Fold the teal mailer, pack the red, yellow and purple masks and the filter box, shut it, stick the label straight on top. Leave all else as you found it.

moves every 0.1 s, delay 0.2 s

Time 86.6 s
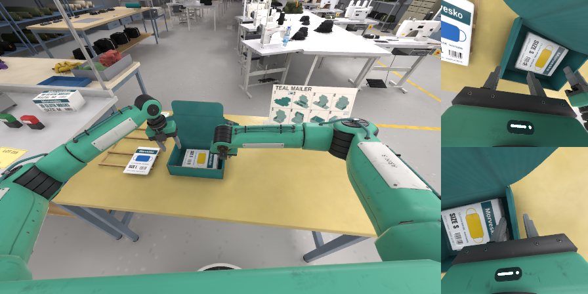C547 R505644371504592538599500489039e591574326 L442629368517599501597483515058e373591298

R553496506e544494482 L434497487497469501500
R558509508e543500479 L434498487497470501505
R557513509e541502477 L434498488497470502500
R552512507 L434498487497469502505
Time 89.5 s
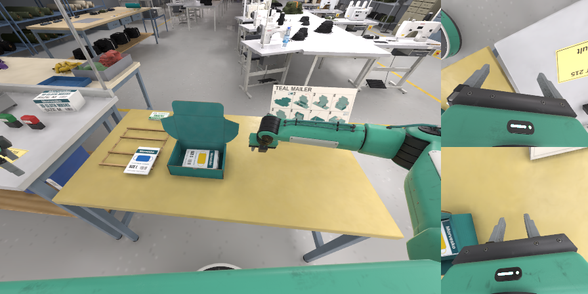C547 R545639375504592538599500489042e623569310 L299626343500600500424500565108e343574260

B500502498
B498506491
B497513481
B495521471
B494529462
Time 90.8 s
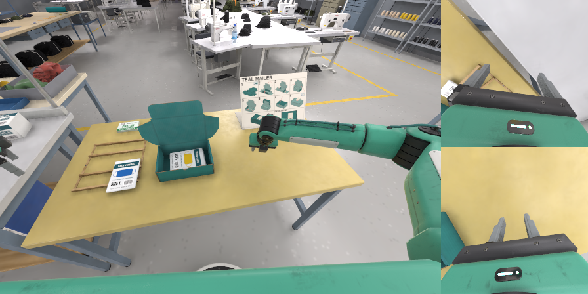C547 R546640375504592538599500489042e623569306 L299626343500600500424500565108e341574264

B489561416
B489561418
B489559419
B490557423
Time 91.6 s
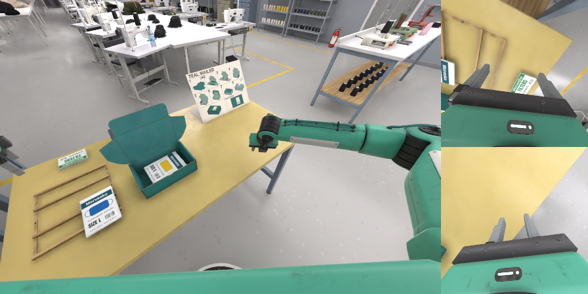C547 R546639375504592538599500489042e624569310 L300626343500600500424500565108e343574261

B493532456
B494525466
B496518476
B498510486
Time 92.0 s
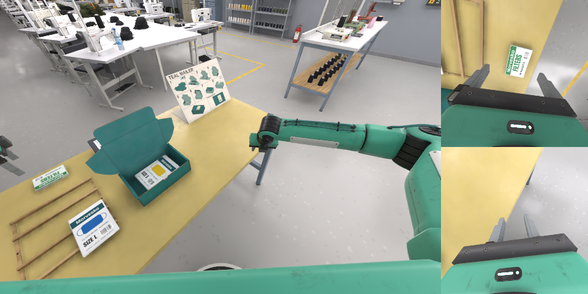C547 R546640375504592538599500489042e624569307 L300626343500600500424500565108e342574262

hold
hold
hold
hold
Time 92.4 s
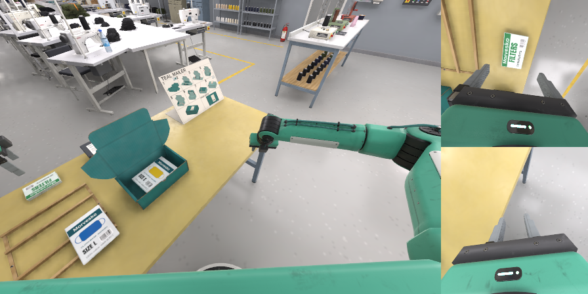C547 R546639375504592538599500489042e624569310 L300626343500600500424500565108e343574261

hold
hold
hold
hold
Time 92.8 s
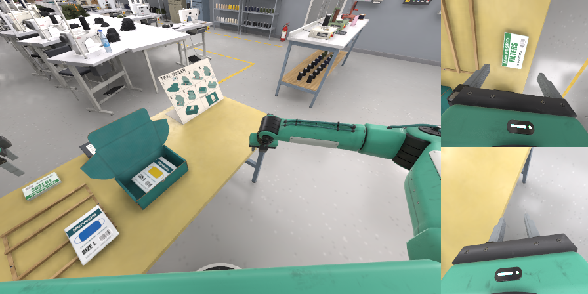C547 R546639375504592538599500489042e623569310 L299626343500600500424500565108e343574260

L499511497
L496524495
L495533494
L495533494
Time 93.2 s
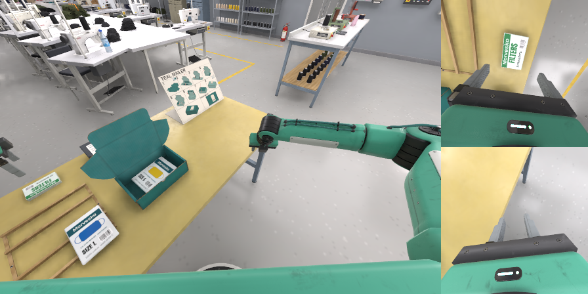C547 R546639375504592538599500489042e623569310 L299629343500600500424500565108e343574260

L496531495
L497526496500499500500
L499514497
hold
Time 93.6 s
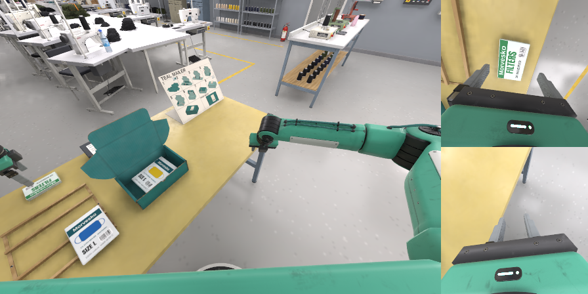C547 R546639375504592538599500489042e624569310 L296643341500600500424500565108e344579261

L501498499501500501500
hold
hold
L507517499
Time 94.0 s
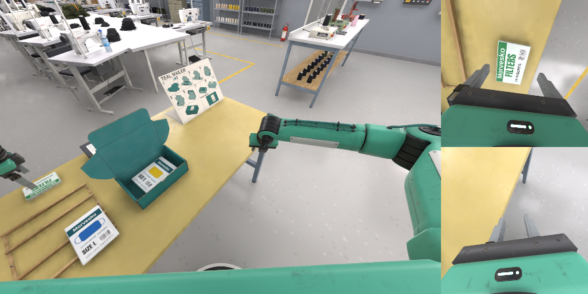C547 R546639375504592538599500489042e623569310 L296645340500600500423500564108e345580261

L511534499500500500496
L509537499
L503526499
L502513499
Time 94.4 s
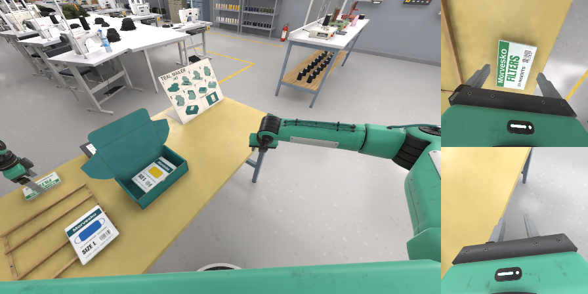C547 R546639375504592538599500489042e623569310 L298655340500600500423500564104e345583261

L502504499
hold
L501500499500500499469
hold
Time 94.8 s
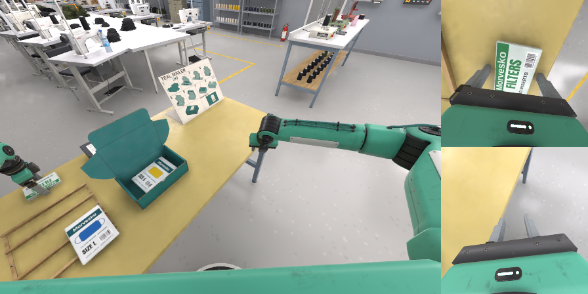C547 R546639375504592538599500489042e623569310 L298660341499600500423499564104e347586263

hold
hold
L502498498
L502489498
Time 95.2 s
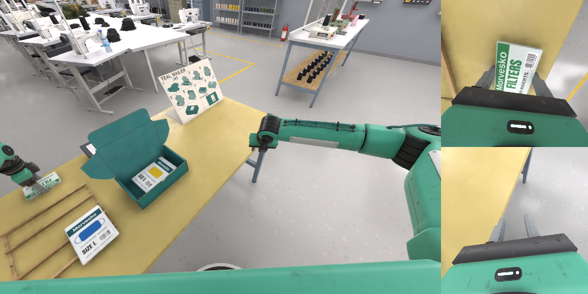C547 R546640375504592538599500489042e623569310 L298660341500600501423499564079e347586263

L501477499
L500463499e494484497
L501460499500500501500
L501472498
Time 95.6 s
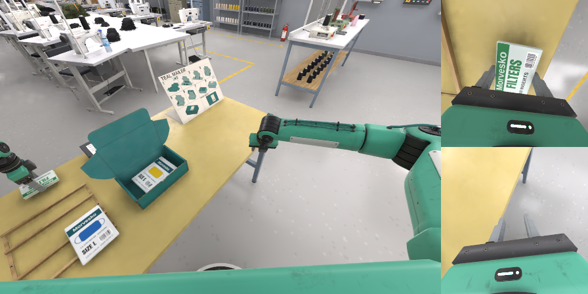C547 R546639375504592538599500489042e624569310 L299654341500600500423500564079e346585261

hold
hold
hold
L514483487500501500500
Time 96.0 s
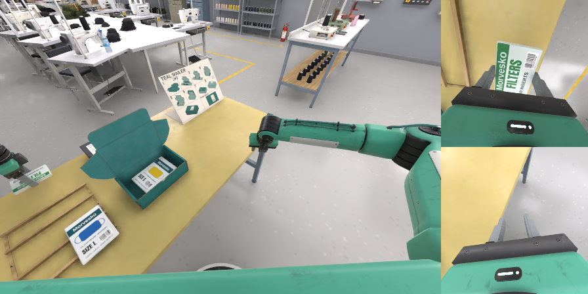C547 R546639375504592538599500489042e623569310 L298645340500600500423500564079e344580259

L528468475
L535460466500502500500
L536462467
L536463468500502499500
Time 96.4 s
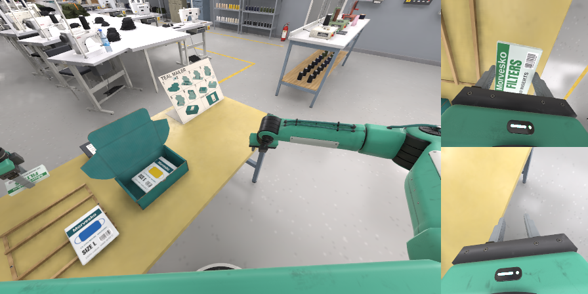C547 R546639375504592538599500489042e624569310 L306638334499600500424499565079e340575250

L536464469
L536463468499501499500
L535463468499502499500
L535462468
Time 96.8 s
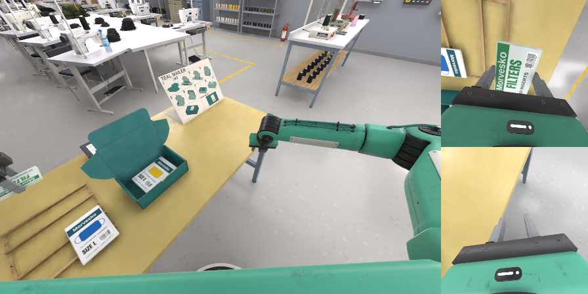C547 R546640375504592538599500489042e623569310 L320623322499600501425499567079e336558232

L535463468500502499500e506469470
L535463469
L535463469500501500500
L535463468499501500500
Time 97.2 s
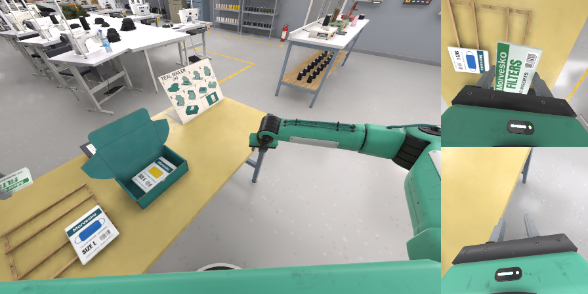C547 R546639375504592538599500489042e623569310 L334608309499600501427499569079e338542218

L535463468499502500500
L535463468
L535463468500502499500
L535463468500502499500
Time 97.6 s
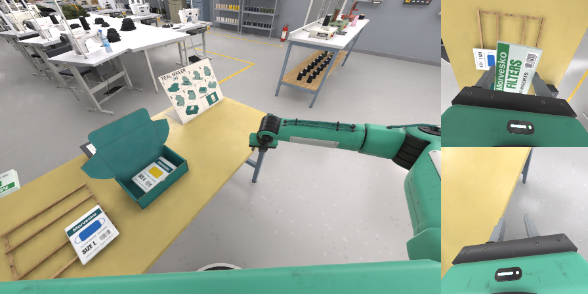C547 R546639375504592538599500489042e623569310 L348593297499600500429499570079e342531206

L535463469e513490475
L535463469499501500500
L535463469499502500500
L535464468
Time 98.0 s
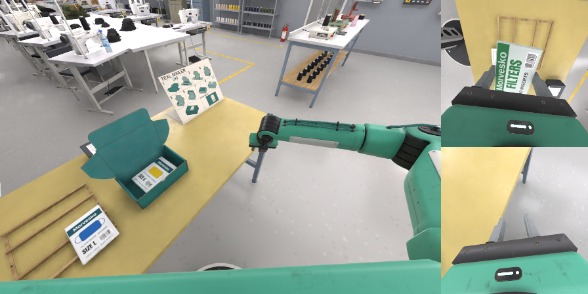C547 R546639375504592538599500489042e623569310 L362579284499600501430499571079e348524193

L535464468500502499500
L535464468e525480475
L535464469499501500500e528476476
L536463469499501500500
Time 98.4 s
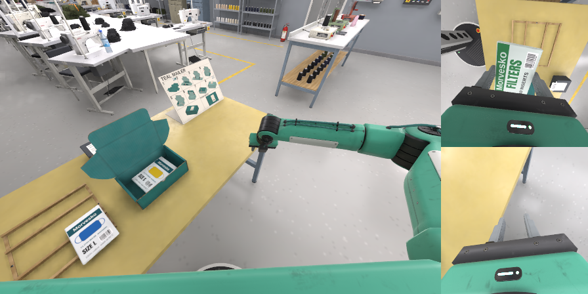C547 R546640375504592538599500489042e623569310 L376564272499600501432499573079e355521183

L535465471499503499500
L533471476500507499500
L531481485500511499500
L523497501499515499500
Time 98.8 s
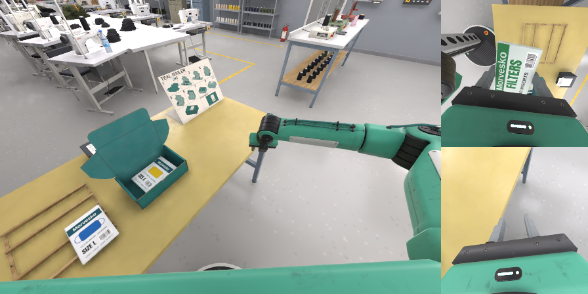C546 R545639375504592538599500489042e623569310 L390549260499600500434499576079e365513173

L513511515499519499500e476501529
L507519522500520499500e471506535
L506521522500520499500e472508536
L507520521501520499500e476507537
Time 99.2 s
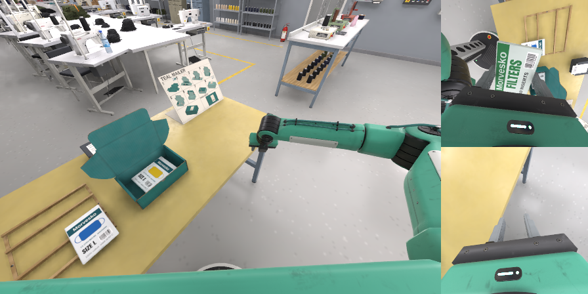C546 R545640376504592538599500489042e623569311 L398550262500600500454500589079e363512177

L508519520501520500500e477508537
L508519521501520500500
L507520521500520500500
L507520522500520500500
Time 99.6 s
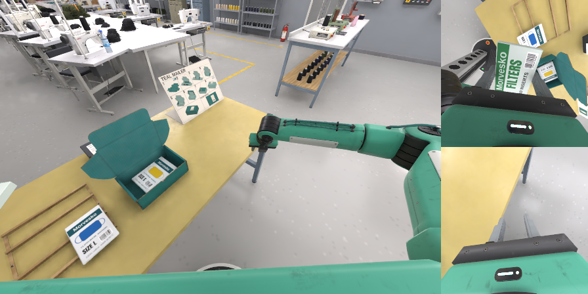C546 R545640375504592538599500489042e623569310 L401559271500600500481500598079e352516192

L507519522501519499500
L508519521501519499500
L508519521500520500500
L507519521500520500500
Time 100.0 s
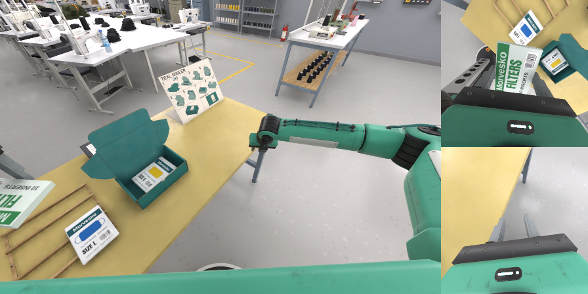C547 R545640375504592538599500489042e623569310 L404567281500600500510500600079e346519208

L507519522500520499500
L507519521501519499500
L507519521501519500500
L508519521501520500500
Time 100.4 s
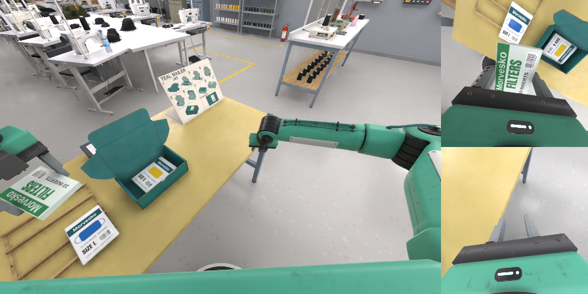C547 R546640375504592538599500489042e623569310 L407576290500600499538501592079e343519221

L508519522500520500500
L507519522500519500500
L507519522501520499500
L507519521501520499500
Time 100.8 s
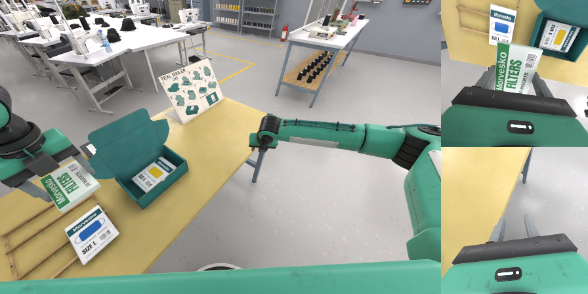C547 R546640375504592538599500489042e623569310 L410585300499600499563501578079e345514233

L507519521500520500500e507495533
L507519522500519500500e509495534
L507519522501519500500
L507519521501519499500
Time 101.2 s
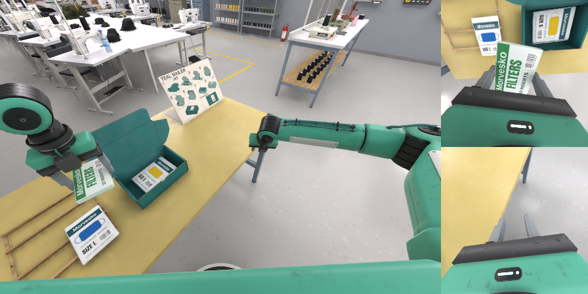C547 R546640375504592538599500489042e623569310 L413592308500600500581501559079e349511246

L507519521501520499500
L506519521500520500500
L507519522500520500500
L507519522500519500500
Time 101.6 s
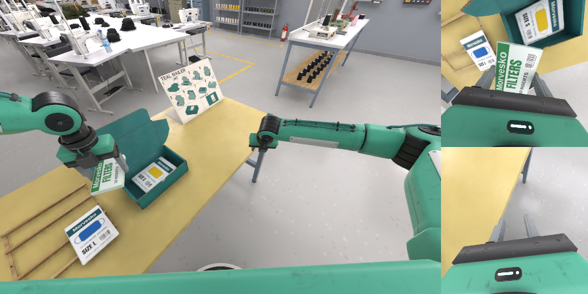C547 R545640375504592538599500489042e623569310 L416602319500600500595500530079e353510259

L507519522501519500500
L507519521501520499500
L507519521501520499500
L506520522500519500500
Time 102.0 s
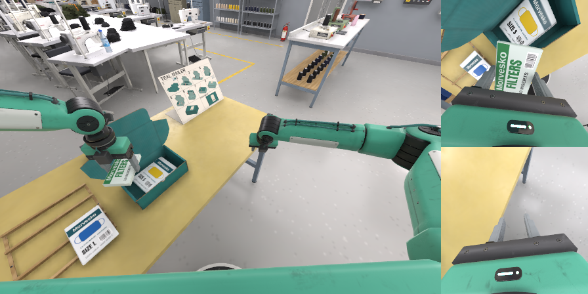C547 R545640375504592538599500489042e623569310 L419611328499600500600501502079e358510271

L507520522500519500500
L507520522501520500500
L507519522501520500500
L506519521501520500500
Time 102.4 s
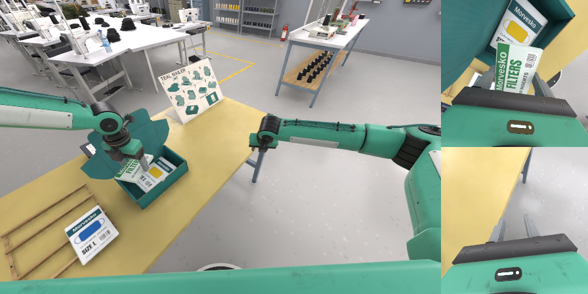C547 R545640375504592538599500489042e623569310 L421619338500600499596500473079e363514283

L506520521500519499500
L506527521500518499500
L505536519501516500500e512527526
L503544512501511500500e514526525
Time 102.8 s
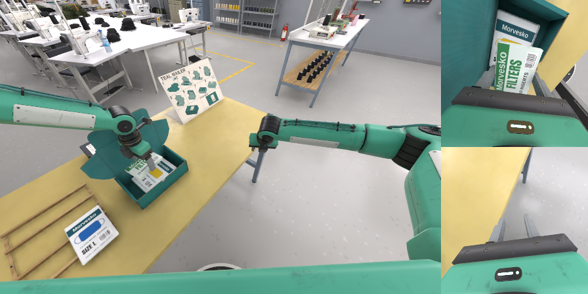C547 R545639375504592538599500489042e623569310 L424628347500600499585500447079e368520292

L501546504e525511526
L499537500e530499524
L499518499e519497514
Le508500506
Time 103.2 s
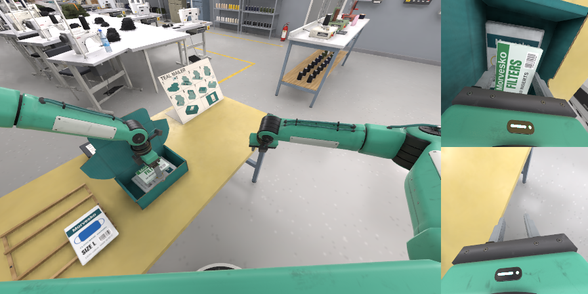C547 R546639375504592538599500489042e623569309 L425647352500600500577500436079e376528303

L499499498500500500500
hold
hold
hold
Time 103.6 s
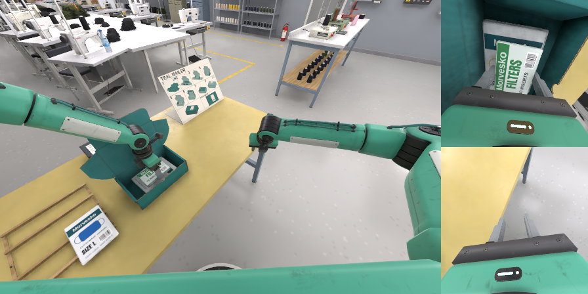C547 R545639375504592538599500489042e623569310 L425649352500600500577500436079e380526306

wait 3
L499500499
hold
L500499499
hold
R500501499 L500500499
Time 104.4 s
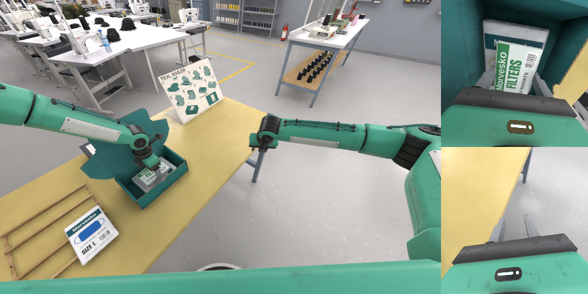C547 R545639375504592538599500489042e623569309 L425650352500600500577500436079e380526306

R500505499e498506501 L500505499e501508501
R500508499e498510501 L500508499e501511501
R500506499 L500506499e500510501
Le500504501
hold
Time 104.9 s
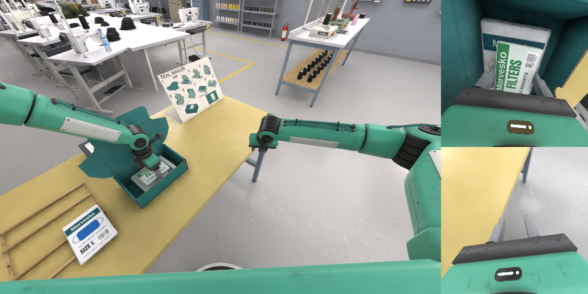C547 R545639375504592538599500489042e623568310 L424650352500600500577500436079e380526306

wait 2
R508492505499487498500 L500500499500500500517
R515485511497474497500 L500497498500500500516
R520481514497469496500 L499484495e488500491
R520481513497469496500 L498469493e480494482
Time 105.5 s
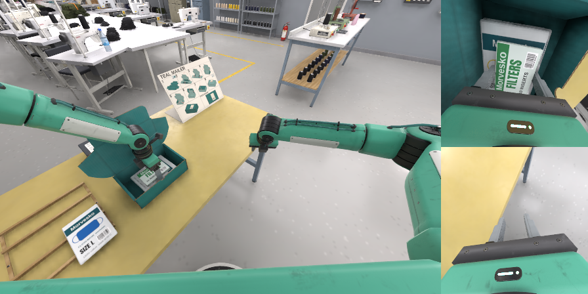C547 R546639375502593538600499495042e624568309 L424650352500600500577500436091e380526306

R519481512497468496500 L495457489
R519481512497468496500 L494452483500500500486
R520482513497468496500 L494457473500500500500
R520481513496468496500 L494465462500500500486
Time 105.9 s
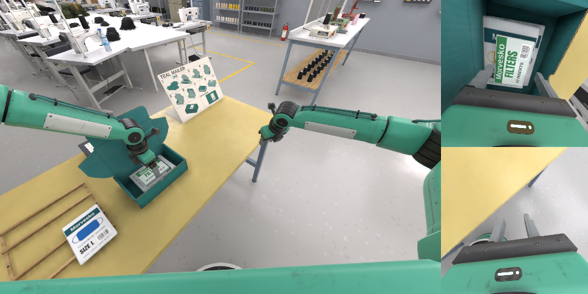C547 R554631381491595531592495540042e630562305 L423639349500600500577500436095e374522299

R519482512496469496500 L493475454
R519481512497469496500e496492504 L493480449500500500485
R520481512497468496500e493491507 L493483447
R521481512497468496500 L493485447499500500488
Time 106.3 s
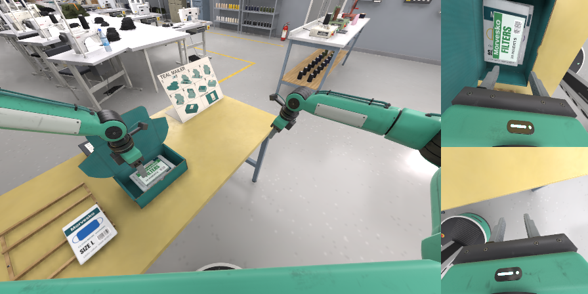C547 R563624387484597520564494577042e630560304 L421624335500600501577501436067e365513284

R521482512497468496500 L494486451
R521483512497468496500 L495488457
R521483512497468496500 L497493474
R520482511497471496500 L499497489
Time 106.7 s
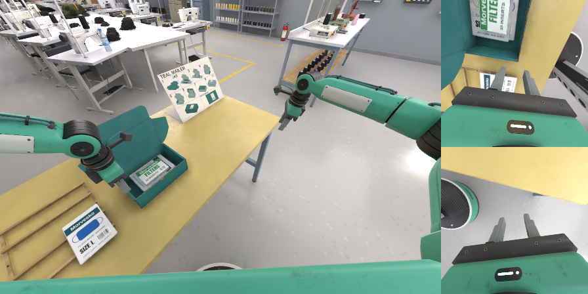C547 R572616392482598508523496597042e628556307 L418617314500600501577500436040e355511267

R513489507498481497500
R505496502
hold
hold
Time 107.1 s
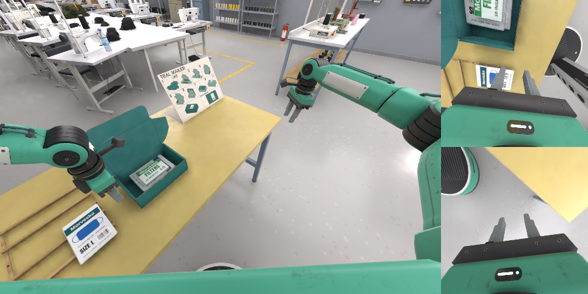C547 R579610397486599497484500599042e622554311 L417615308500600500577500436040e352512261

hold
hold
L499500500
L497499499501500500500
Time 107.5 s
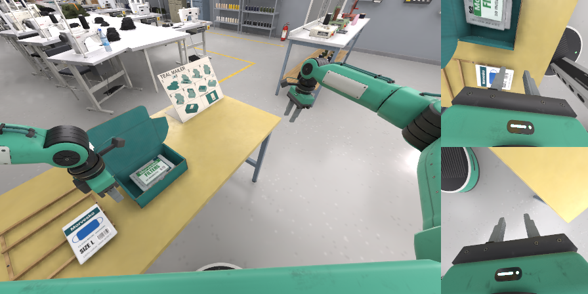C547 R579610397486599497483500599042e622554311 L417615308500600500577500436040e352512261

L495498499501499501500
L493496499501498501500
L491496499501497501500e498498493
L488496499502496500500e497499489
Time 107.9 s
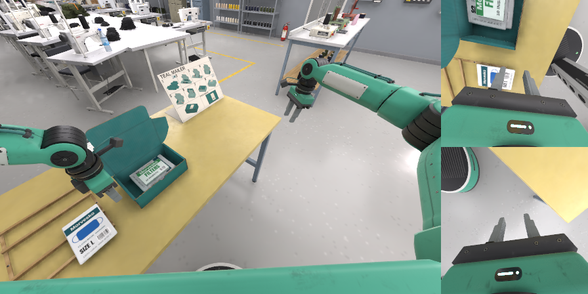C547 R579610397486599497483500599042e622554311 L416615308499600501578501437040e352512260

L486495499502495501500
L485494499502495501500
L484494499502495501500
L483494498502494500500e493505480
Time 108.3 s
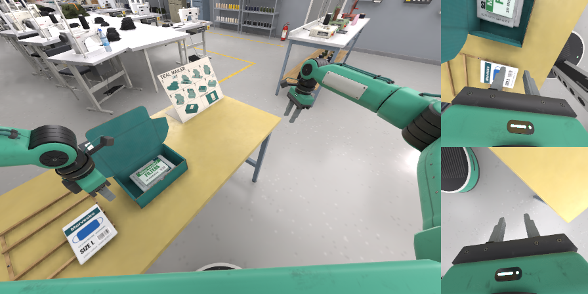C547 R579611397486599497483500599042e622554311 L411614308499600503581502441040e350512254

L482495497502493500500e494505479
L483495496502493500500
L484496496502494499500
L485497495502494499500
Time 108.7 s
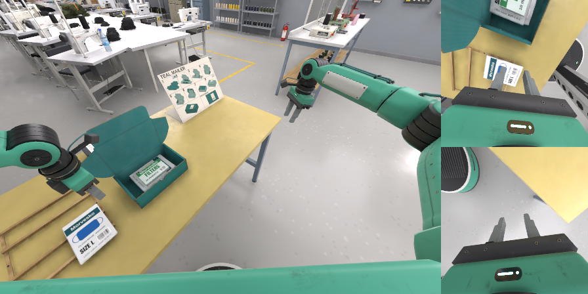C547 R579610397486599497483500599042e622554311 L403611308499600506586504450040e346515245

L486498495501494498500e492516481
L488499495501494498500e492519482
L490500496502494497500e493523483
L493501496502495497500e492526483
